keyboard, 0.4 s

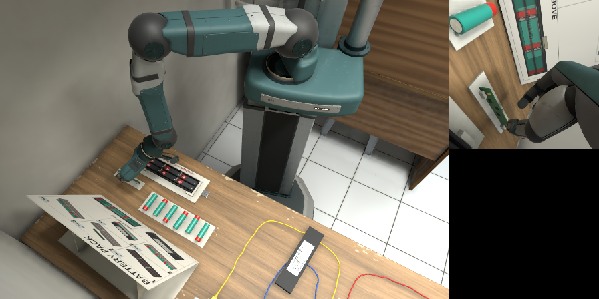R -354 980 561, -50 78 37, -58 2 -82, 11, tips 15 29 124, 15 65 125, 6 44 74. Base. Camera 1832, -1 83 55, 100 2 0

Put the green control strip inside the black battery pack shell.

> a1 f24 x6 thumb 0 4 0 index 0 -4 0
